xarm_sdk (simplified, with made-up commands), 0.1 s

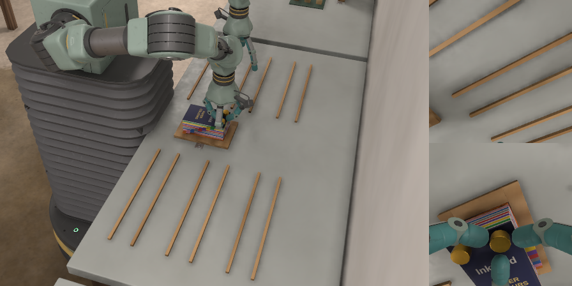R 433 -64 71, 0 0 -100, -81 -58 0, 25, tips 0 -21 132, 18 10 133, -18 10 133. L 403 208 120, 0 0 -100, 0 100 0, 142, tips 0 83 146, 71 -41 147, -71 -41 147. Base. Camera 690 -1065 968, -19 70 -69, 96 29 2
right.set_servo_cartesian([432.8, -64.1, 70.9, 180.0, 0.2, -54.2])
right.set_gripper_position(151)
right.move_thumb(0.0, -20.8, 132.5)
right.move_index(17.6, 10.5, 132.7)
right.move_middle(-17.8, 10.2, 132.6)
left.set_servo_cartesian([402.9, 207.7, 120.0, -180.0, 0.2, 179.9])
left.set_gripper_position(850)
left.move_thumb(0.0, 82.5, 146.1)
left.move_index(71.2, -41.1, 146.5)
left.move_middle(-71.2, -41.3, 146.5)
base.move(0.0, 0.0, 0.0)

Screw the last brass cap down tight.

right.set_servo_cartesian([431.9, -63.8, 71.8, 179.9, 0.2, -15.2])
right.set_gripper_position(148)
right.move_thumb(0.0, -20.7, 132.5)
right.move_index(17.2, 10.6, 132.6)
right.move_middle(-18.0, 10.2, 132.6)
left.set_servo_cartesian([403.0, 207.9, 120.0, -180.0, 0.2, 179.9])
left.move_thumb(0.0, 82.4, 146.2)
left.move_index(70.8, -40.5, 146.6)
left.move_middle(-71.1, -41.3, 146.6)
base.move(-0.2, 0.0, 0.0)
